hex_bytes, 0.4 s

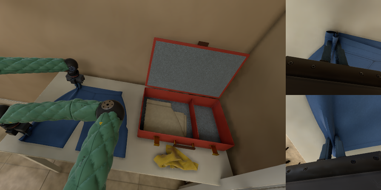R -568 785 306, 0 100 0, 99 0 -12, 11. L -402 784 689, 0 100 0, 99 0 -12, 12. Base. Camera 799, 9 76 64, 99 -12 0

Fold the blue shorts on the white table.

8067FB7F87F6800800F217FF8047F9800800800F2B800800800
